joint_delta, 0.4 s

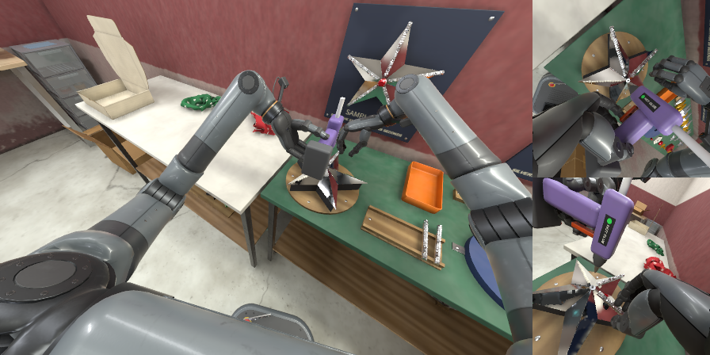R joints 62 41 -35 67 97 -86 -37, 657 -143 944, -20 8 -98, 31 95 1, 15, tips 17 31 124, 25 62 124, 6 62 124, -14 61 121. L joints 45 29 -18 103 98 -93 132, 528 -35 1052, -32 -95 3, -7 6 100, 38, tips 17 -22 124, 27 -86 125, 6 -67 126, -14 -66 121. Torso joints 591. Base. Camera 127 19 1343, 65 15 -75, 23 -97 0

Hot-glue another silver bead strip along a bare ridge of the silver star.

R346666568736549517511505t500498500i501503500m500503501r499505500 L500478471480505490454485t500485497i501507500m500512496r500500500 T501 B500500499
